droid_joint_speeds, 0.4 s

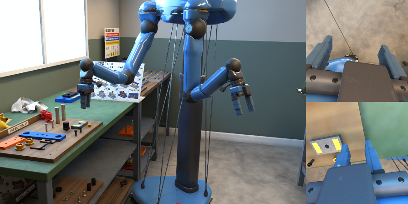R joints -15 29 86 0 -110 66, 592 -84 954, 8 1 -100, -79 -62 -7, 32. L joints 95 -7 140 0 -110 0, 50 554 998, -4 39 -92, 100 9 0, 94. Torso joints 712. Base. Camera 1214 1389 1376, -57 -78 -24, -81 59 2

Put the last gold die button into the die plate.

[-0.32, 0.43, -0.89, 0.00, 0.28, -0.28, 0.66, 0.00, 0.00, 0.00, 0.00, 0.00, 0.00, 0.00, 0.000, 0.000, 0.000, 0.000]
